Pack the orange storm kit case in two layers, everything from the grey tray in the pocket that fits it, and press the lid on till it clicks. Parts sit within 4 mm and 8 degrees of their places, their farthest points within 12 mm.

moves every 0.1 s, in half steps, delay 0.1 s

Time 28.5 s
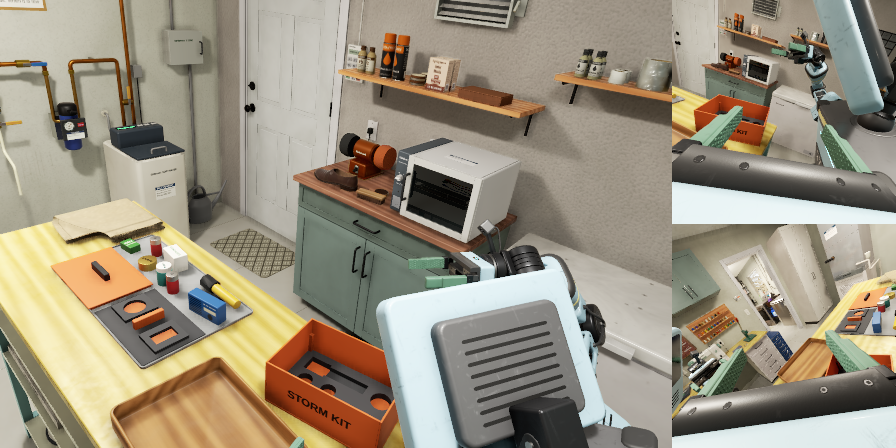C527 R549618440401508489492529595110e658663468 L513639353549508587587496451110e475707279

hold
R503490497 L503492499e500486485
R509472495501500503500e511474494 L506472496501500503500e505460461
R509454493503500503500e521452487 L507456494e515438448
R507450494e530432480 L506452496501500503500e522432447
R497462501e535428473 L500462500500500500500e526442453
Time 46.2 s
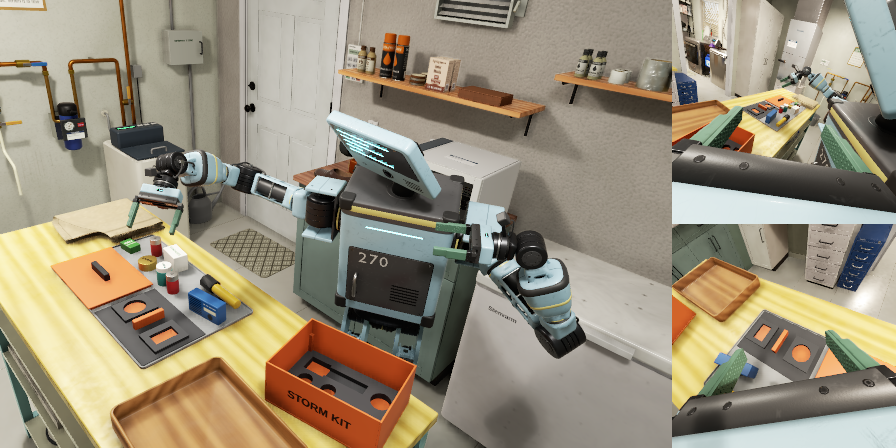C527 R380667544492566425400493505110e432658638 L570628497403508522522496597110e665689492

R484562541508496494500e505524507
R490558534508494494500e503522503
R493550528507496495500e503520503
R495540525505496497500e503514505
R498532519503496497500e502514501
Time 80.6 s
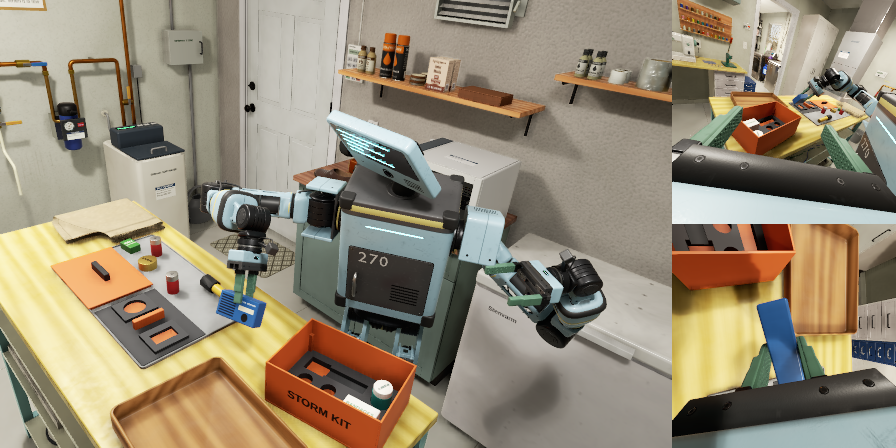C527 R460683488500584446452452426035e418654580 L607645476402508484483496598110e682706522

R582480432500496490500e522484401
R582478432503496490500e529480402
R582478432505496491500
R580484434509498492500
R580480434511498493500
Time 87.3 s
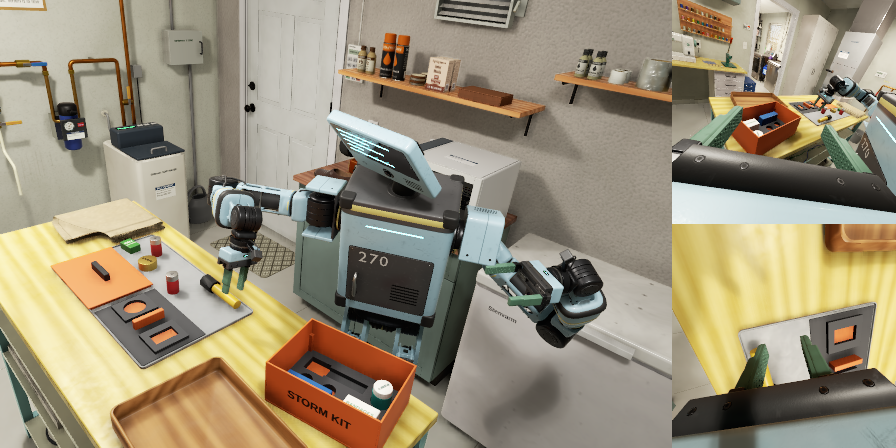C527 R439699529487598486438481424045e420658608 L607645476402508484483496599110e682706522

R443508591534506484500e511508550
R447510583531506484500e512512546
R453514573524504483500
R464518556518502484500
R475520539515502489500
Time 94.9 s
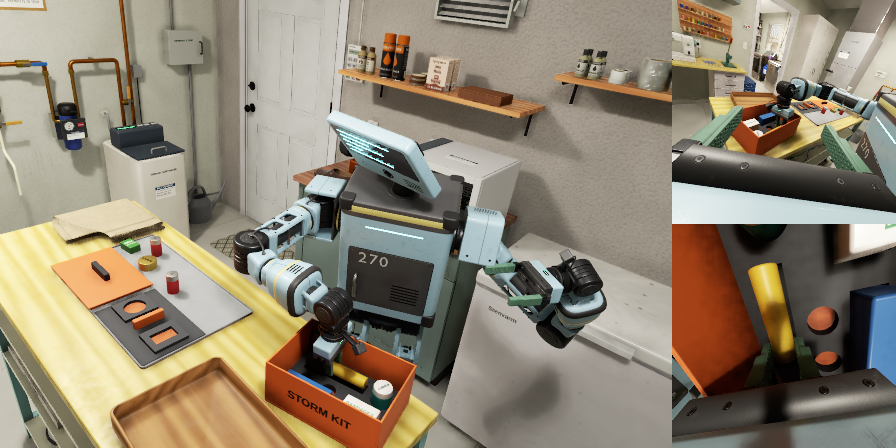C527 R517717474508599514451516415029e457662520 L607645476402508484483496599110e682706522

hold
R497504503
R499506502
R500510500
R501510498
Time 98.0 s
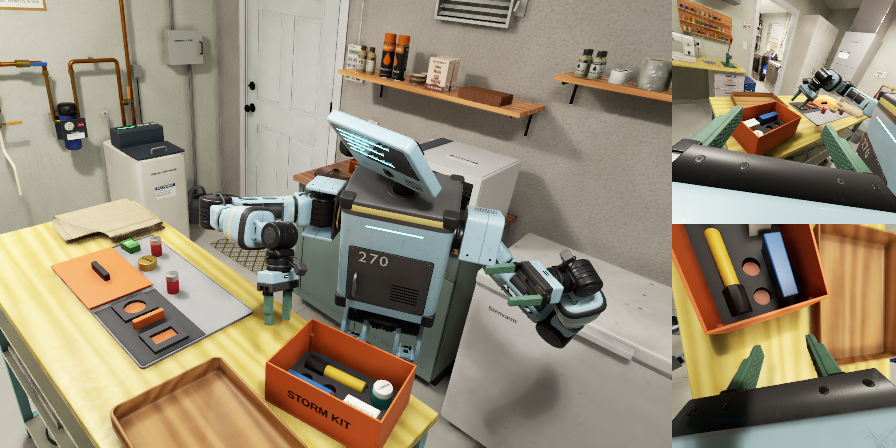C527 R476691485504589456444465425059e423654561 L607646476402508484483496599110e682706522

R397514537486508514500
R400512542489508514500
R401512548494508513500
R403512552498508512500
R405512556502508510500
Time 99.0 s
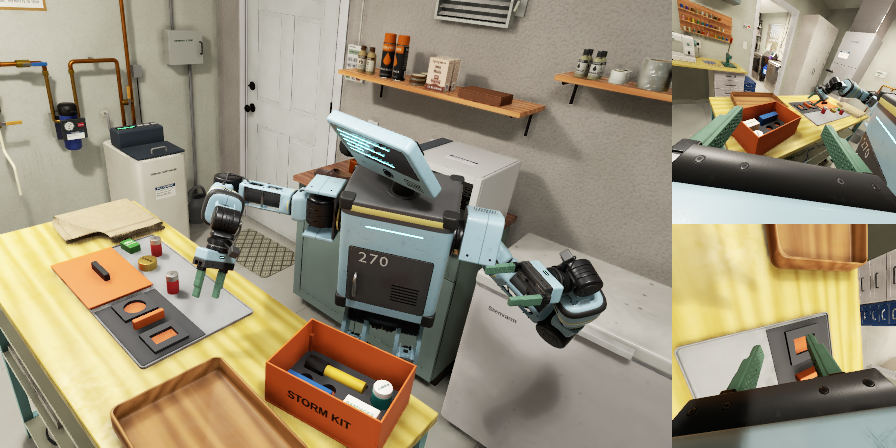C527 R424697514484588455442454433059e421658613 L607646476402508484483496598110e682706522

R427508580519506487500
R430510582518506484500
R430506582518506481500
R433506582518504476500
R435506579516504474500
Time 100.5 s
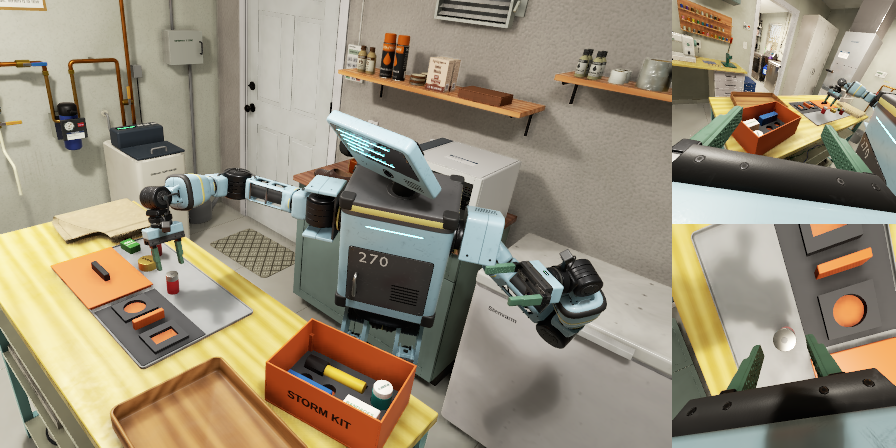C527 R388703557520596480427501432059e426658627 L607645476402508484483496599110e682706522

hold
R503518497
R505538497
R505544497
R504540495
R504528495
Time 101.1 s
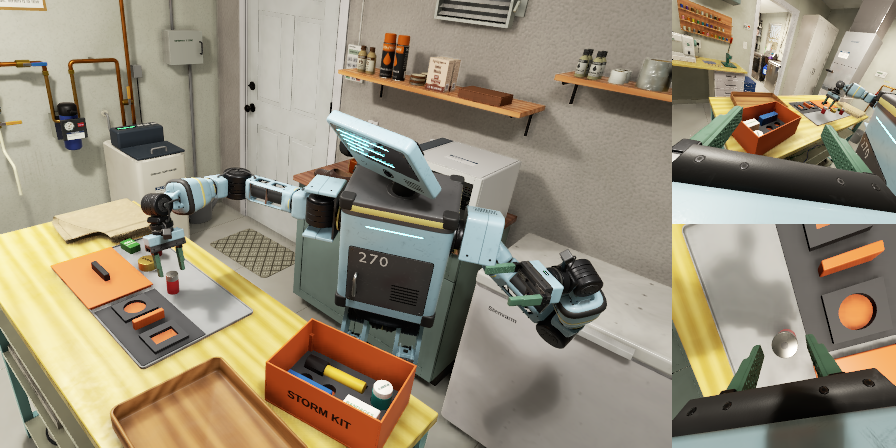C527 R389710556520596480427501432059e426658627 L607645476402508484483496599110e682706522

R503514497
hold
R500502500501500498500
hold
hold
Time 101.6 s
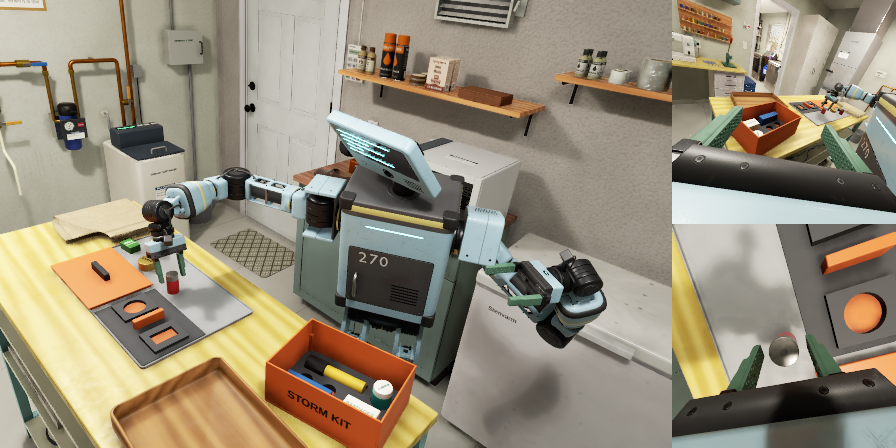C527 R390714555521596480427502432059e426658627 L607645476402508484483496599110e682706522

hold
R500500500500500500471
hold
hold
hold
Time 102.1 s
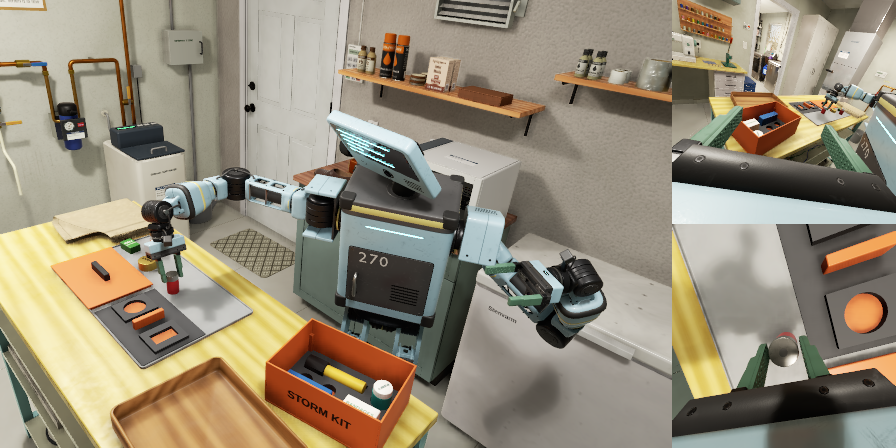C527 R390714555521596480427502432037e426658627 L607645476402508484483496599110e682706522

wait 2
R500496500499500502500
R498474499497502503490
R499448494496504507500e504504508
R506426487492508516500e509506518
R516418474485514524500
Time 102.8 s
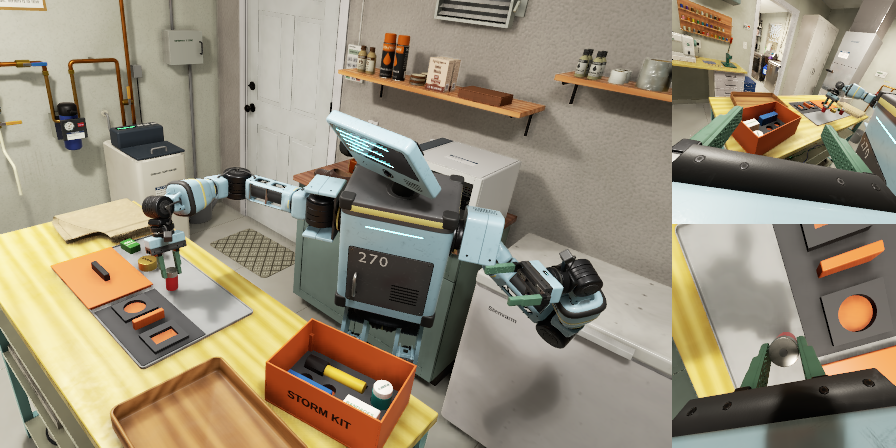C527 R389708555518596479426499433036e426659628 L607645476402508484483496599110e682706522

R535424461481518526500
R550436448480518525500
R561456439477516522500
R569470432473516520500e507508514
R577478431473516511500e500510500
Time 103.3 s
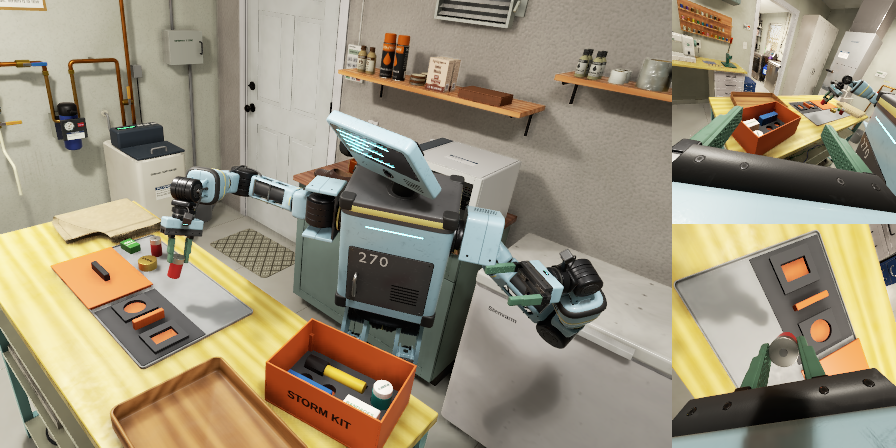C527 R400691543491592461421470447036e430658634 L607645476402508484483496599110e682706522

R583484428472516506500e493504489
R585488428477514497500e483502470
R588486430480514489500
R589486433486516483500
R590486434491516480500
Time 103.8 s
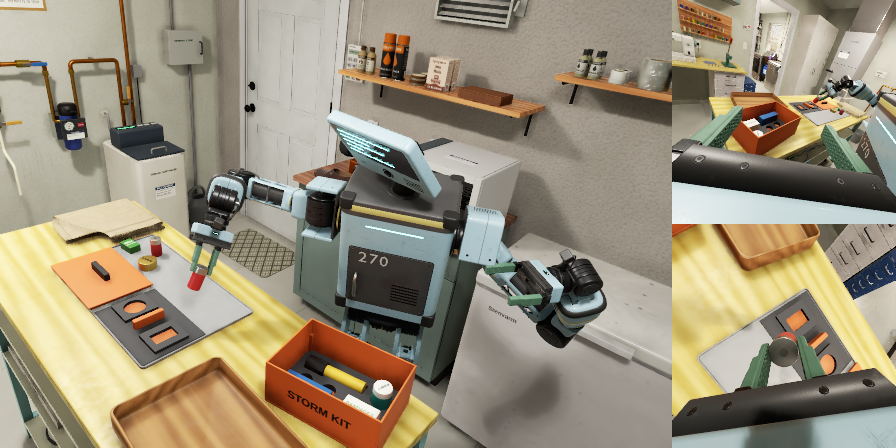C527 R422686524481581444415458468036e427660629 L607645476402508484483496599110e682706522

R591484437495516478500
R591484437498516477500
R591484437499516479500
R589484439501518483500
R585484441501518486500
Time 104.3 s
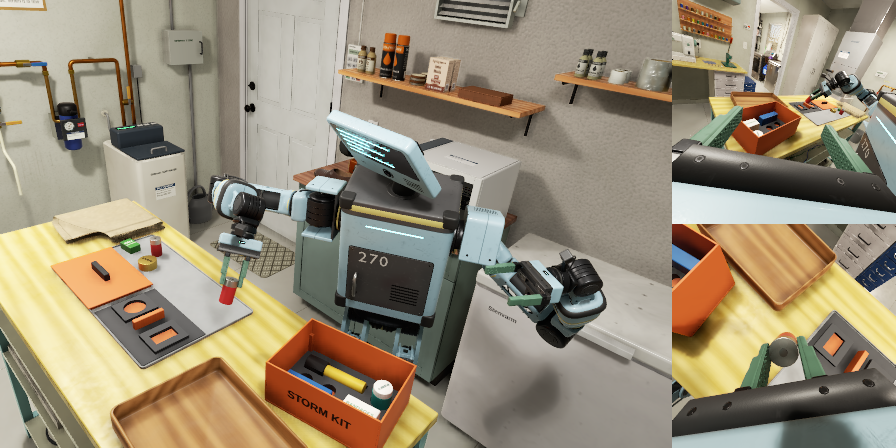C527 R447682506488581443405475483036e419656603 L607645476402508484483496598110e682706522

R586486439500518487500e505478374
R585486441500518487500
R585484441500518490500
R584484439499520492500
R582486441498520493500
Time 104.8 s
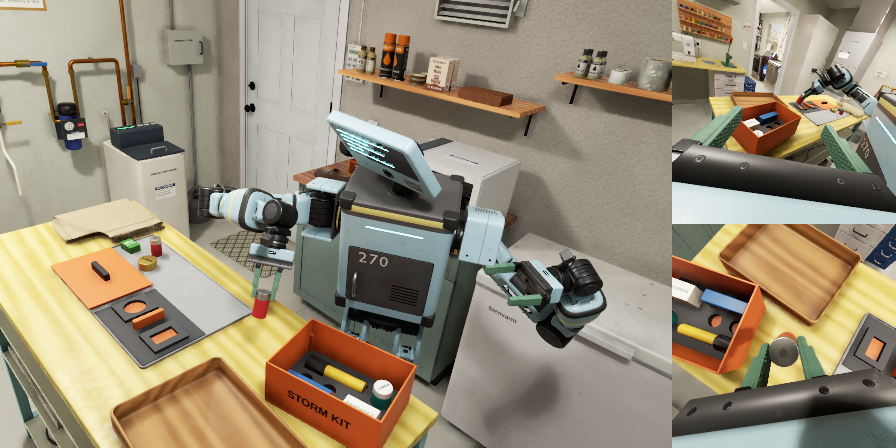C527 R471678489488583446401486500036e421651568 L607645476402508484483496598110e682706522

R584490442498518493500e556474394
R584492442498518493500
R583500444501520496500
R577514447505520497500
R556546463514516499500
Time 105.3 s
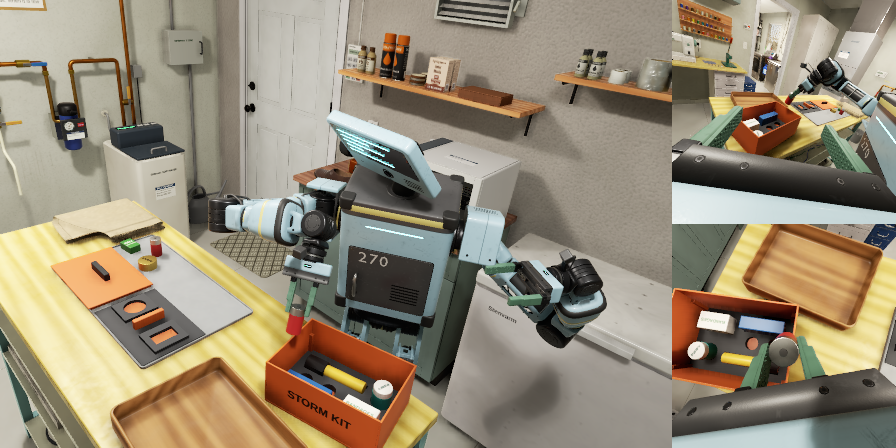C527 R494676473483584448402492519036e438646538 L607645476402508484483496598110e682706522

R532574483521512499500
R510588498520506501500
R496584502513502500500
R493570502
R496552502502500501500
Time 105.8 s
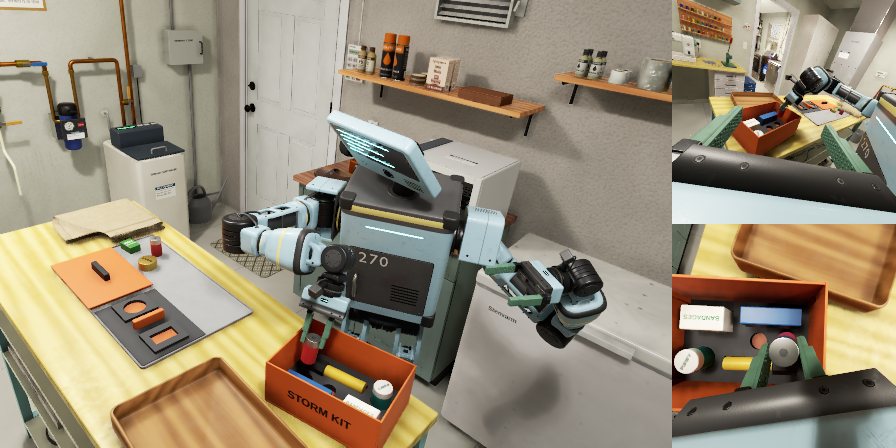C527 R501695468478591463404488527036e448653527 L607645476402508484483496598110e682706522

R499532502
R500516500
R499506502
R499502502
R500500500
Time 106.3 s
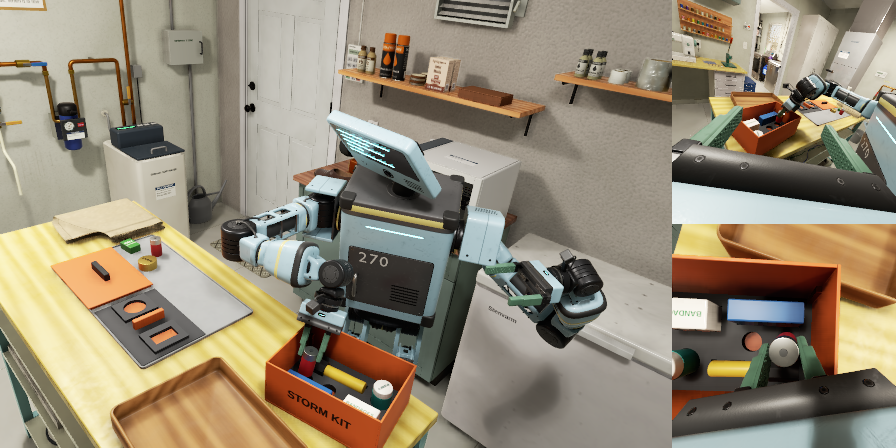C527 R501703468478591464405487527036e447657527 L607645476402508484483496599110e682706522

hold
hold
R500510500
R498520499
R498522499e496506502
R500518500e497502503
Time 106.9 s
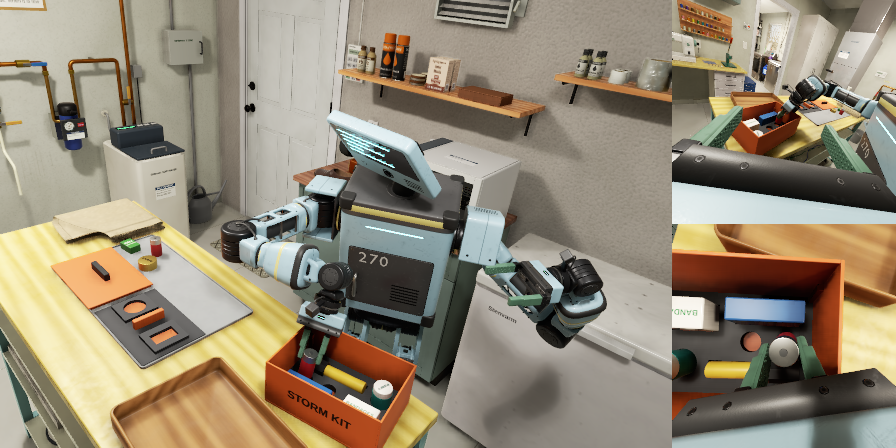C527 R501706468478591464405487527036e447659527 L607645476402508484483496599110e682706522

R500514500
R500508500
R503508503501500498500
hold
R500502500505500491500
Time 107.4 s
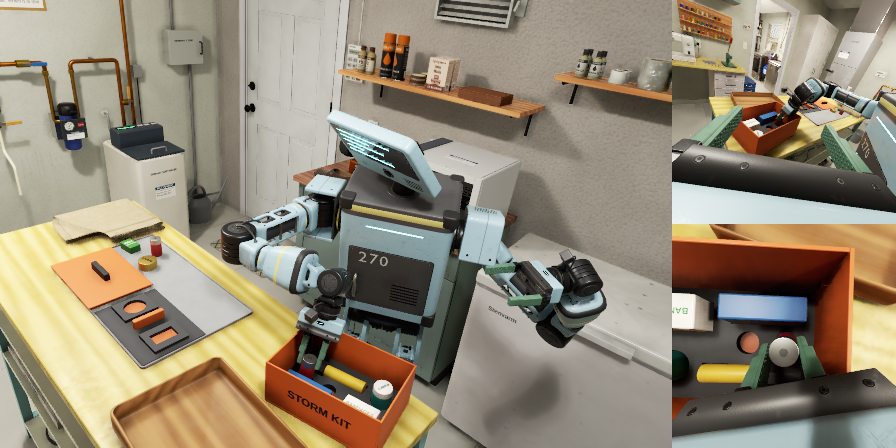C527 R501709468478591464404488527036e447660527 L607646476402508484483496598110e682706522

R494506498508500484500
R491512495511500480500
R491516495511500483500
R495514496506498489500
R498512499
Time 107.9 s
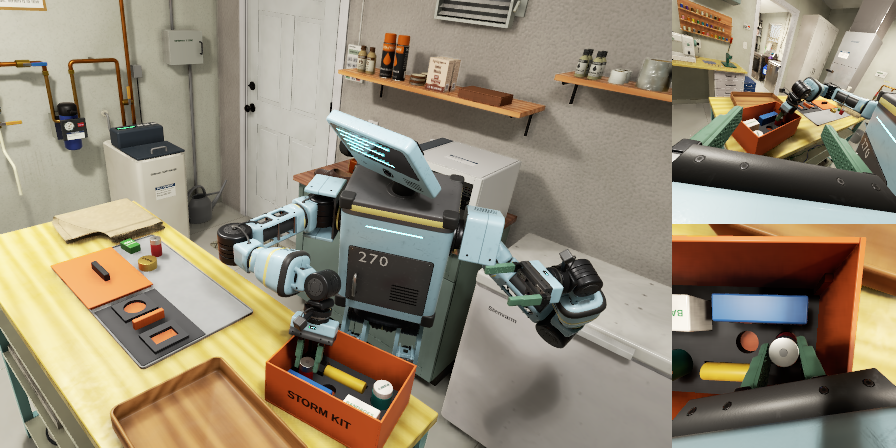C527 R499712467490595472404498526036e444662530 L607645476402508484483496598110e682706522

hold
hold
hold
R500504500503500500516
hold
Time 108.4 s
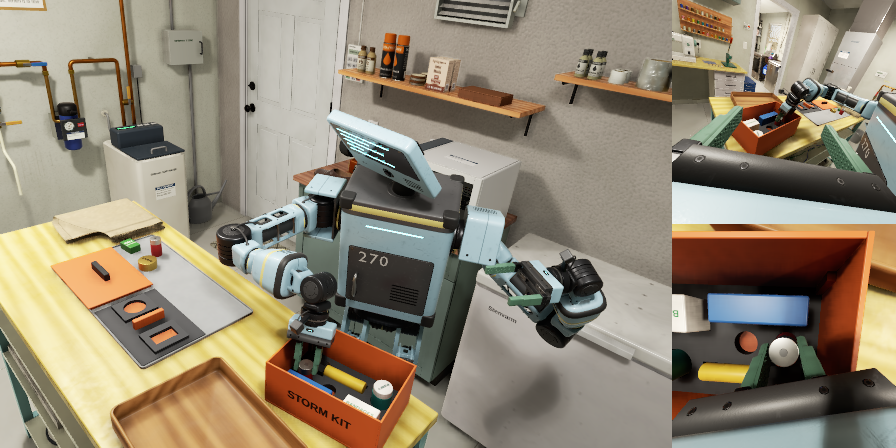C527 R499714467492596472403500526038e443663531 L607645476402508484483496599110e682706522

hold
hold
R500494500
R497470500
R497442500497500500500
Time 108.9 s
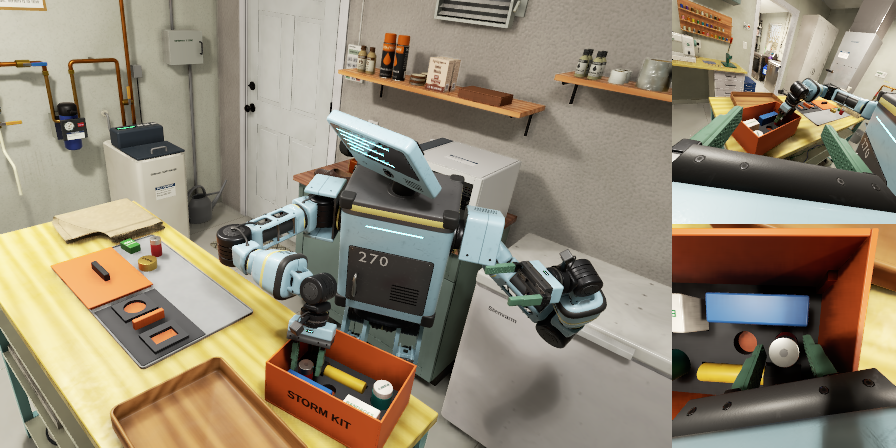C527 R499714467492596473403500526052e444663531 L607645476402508484483496599110e682706522

R496416499490500500500
R491404498483502499500
R471414504476510501500
R443436513472518500500
R417462525472522500500e440490573
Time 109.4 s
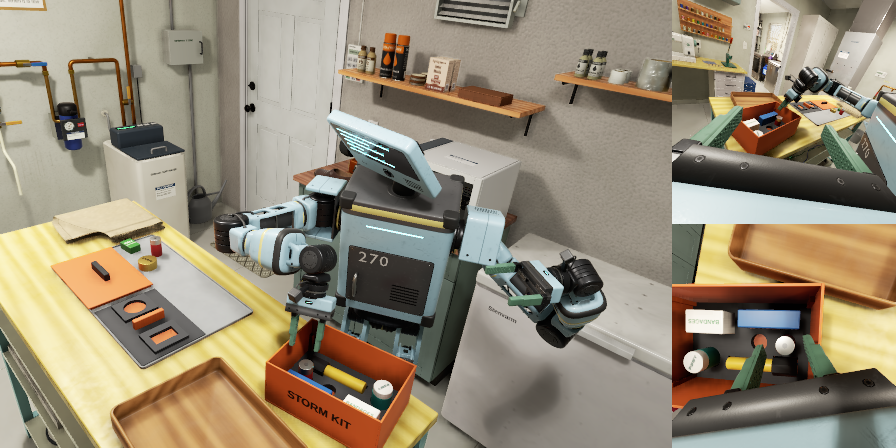C527 R496693467491592462404503529052e440655534 L607645476402508484483496599110e682706522

R404482532470524501500e439500587
R397498537473524504500
R393502539479524503500
R393508542486524504500
R393506542491526505500
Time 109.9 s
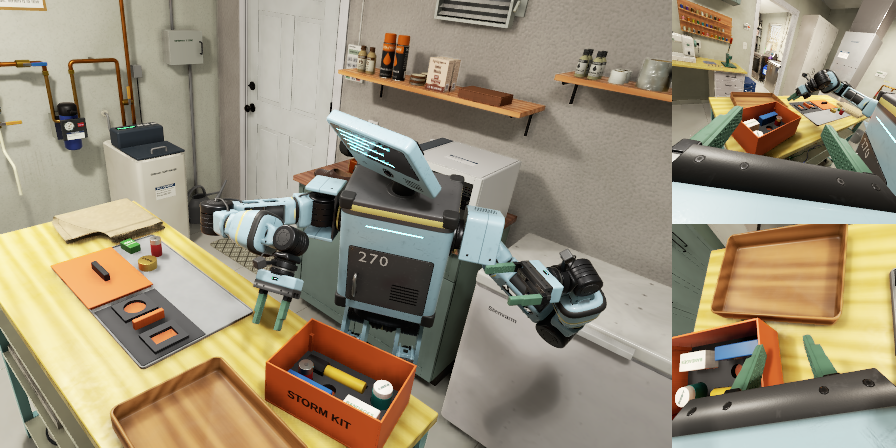C527 R467688477478579442414511549052e423657563 L607645476402508484483496599110e682706522

R393508544496526505500
R394508547497524503500
R397508550497524503500
R397506553499526504500
R400506555500526503500
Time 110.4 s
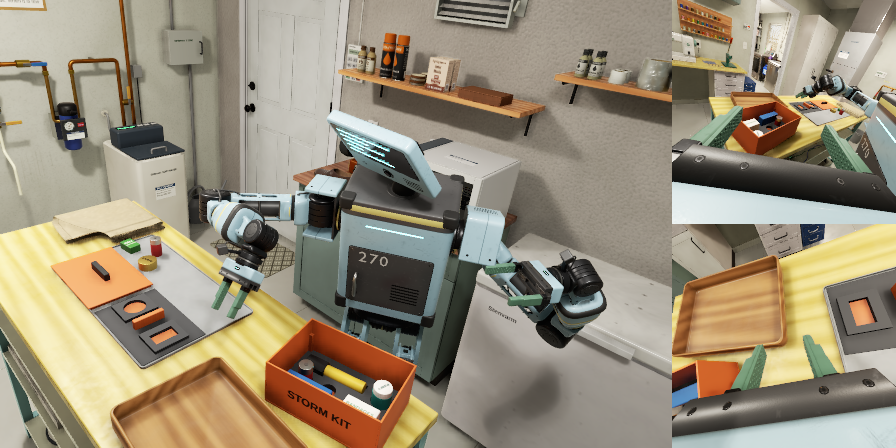C527 R441690489463575445425511566052e418659582 L607645476402508484483496599110e682706522

R403506558502524501500
R404508563502524501500
R406508567502526501500
R409508573502526501500
R414508577502524501500
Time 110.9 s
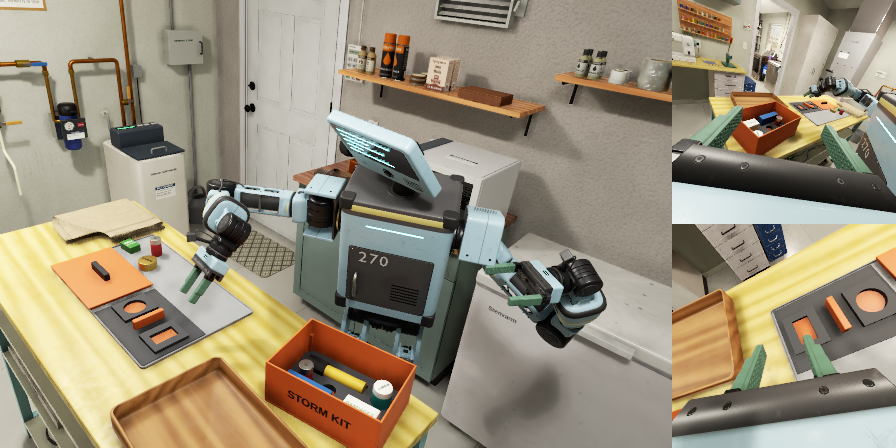C527 R414692505450575457443509582052e419658602 L607645476402508484483496599110e682706522

R418506580502524501500e515500570
R423508584502526501500e519502565
R428508588502526501500e522502565
R431506593502524501500e526498566
R437508596500524500500e529500563
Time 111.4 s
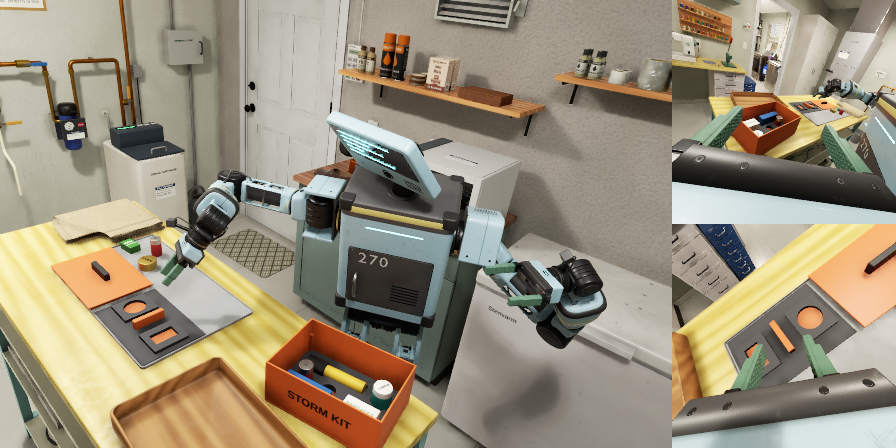C527 R392694528441575471464508593052e423658621 L607645476402508484483496599110e682706521

R443510598501526498500e530500561
R446508600503526500500e529500553
R452508603503524500500
R456508604503524497500
R459510606502524494500
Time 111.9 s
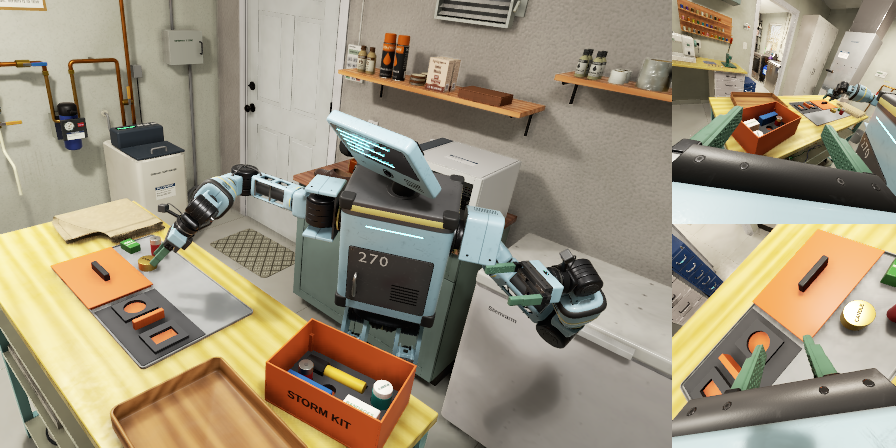C527 R376696555436575486486507599052e432658637 L607645476402508484483496599110e682706522

R462508606502524494500e534500541
R465508606503524490500e529502534
R465508606503526484500e521500522
R466508604502524478500e516498518
R472514596502522476500e508498509
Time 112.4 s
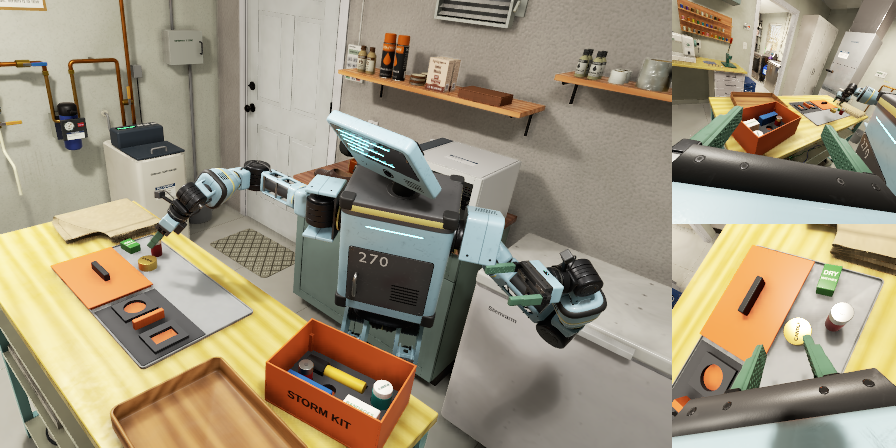C527 R366698585441581502510505599052e440657648 L607645476402508484483496599110e682706522

R476512586502522476500e503496503
R481514567502516478500e498498496
R487514547500512484500
R493510528499508492500
R497508513499504494500
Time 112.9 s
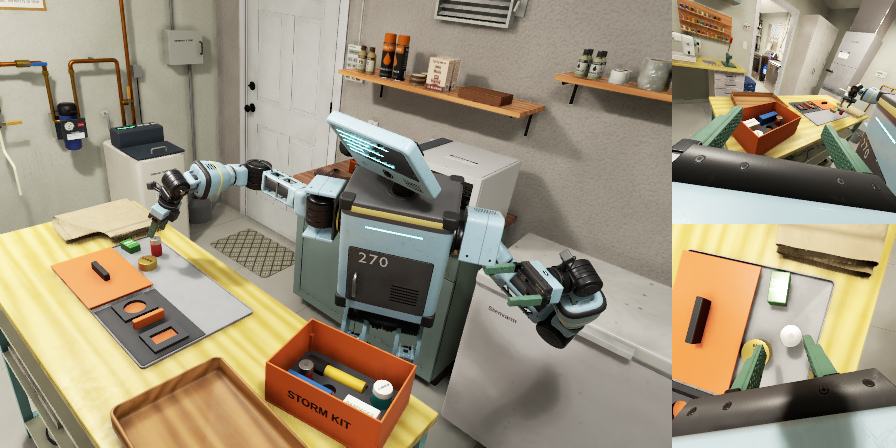C527 R360702606460591511527500596052e441657648 L607645476402508484483496598110e682706522

R499506504
hold
hold
hold
hold
R496514502500500500507
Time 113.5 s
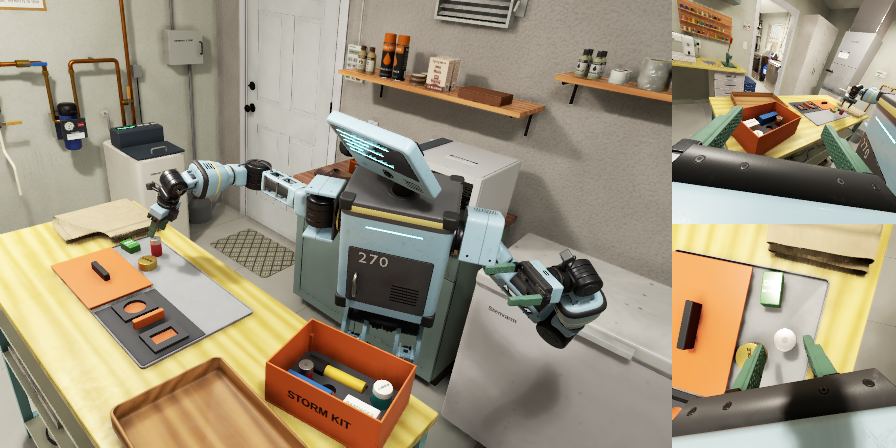C527 R360703608463592512529499596052e441657648 L607645476402508484483496599110e682706522

R493530502
R490540502
R489542504
R492536504
R494526501
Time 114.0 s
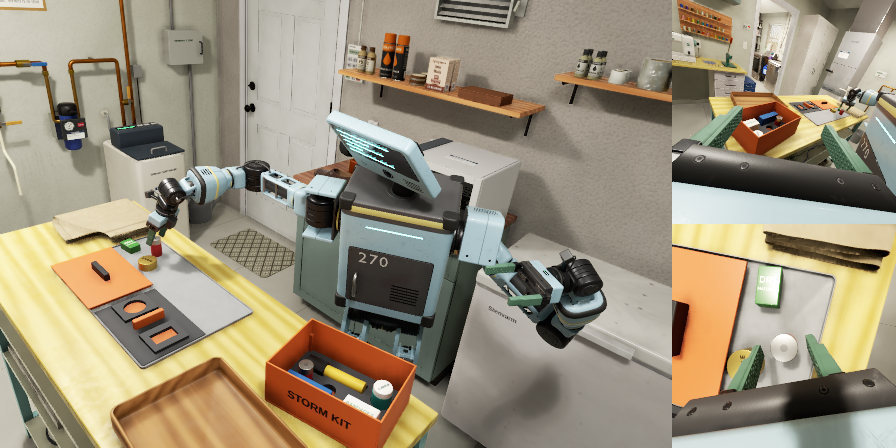C527 R357712609463592512529499596059e440658647 L607645476402508484483496599110e682706522

R496516502
R497508500
R500504500
R500502500
hold
